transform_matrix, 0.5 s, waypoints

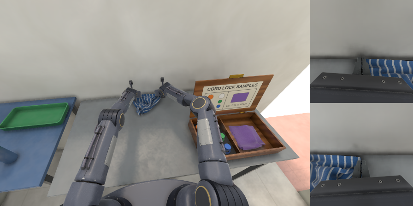R 802 -157 826, 61 6 -79, 9 -100 -1, 3. L 828 48 818, 68 -5 -73, -7 -100 0, 2. Base. Head -8 47. Camera 54 -12 1545, 67 -9 -73, -14 -99 0
right matrix: 0.788 0.086 0.610 0.802 0.065 -0.996 0.057 -0.157 0.612 -0.005 -0.791 0.826; gripper: 0.003
left matrix: 0.728 -0.073 0.682 0.828 -0.054 -0.997 -0.049 0.048 0.684 -0.002 -0.730 0.818; gripper: 0.002
base: 0.000 0.000 0.000
head: -0.138 0.821

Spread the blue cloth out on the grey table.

right matrix: 0.788 0.085 0.610 0.802 0.064 -0.996 0.056 -0.157 0.612 -0.005 -0.791 0.826; gripper: 0.000
left matrix: 0.728 -0.073 0.682 0.827 -0.054 -0.997 -0.048 0.048 0.683 -0.002 -0.730 0.819
head: -0.141 0.821
